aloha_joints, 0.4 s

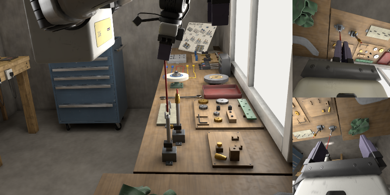R joints 101 41 -83 119 104 -98 80, 424 -146 488, 0 0 -100, 0 -100 0, 94. L joints 112 11 -110 127 112 -61 105, 276 -13 373, -22 0 -98, 0 100 0, 5. Torso joints 669. Camera 327 -931 555, -12 94 -33, 99 10 -7
[1.955, 0.186, -1.928, 2.223, 1.959, -1.058, 1.827, 0.05, 1.765, 0.717, -1.457, 2.081, 1.818, -1.707, 1.390, 1.00, 0.669]

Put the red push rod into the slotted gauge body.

[1.943, 0.178, -1.940, 2.218, 1.941, -1.049, 1.833, 0.00, 1.765, 0.717, -1.457, 2.081, 1.818, -1.707, 1.390, 1.00, 0.669]
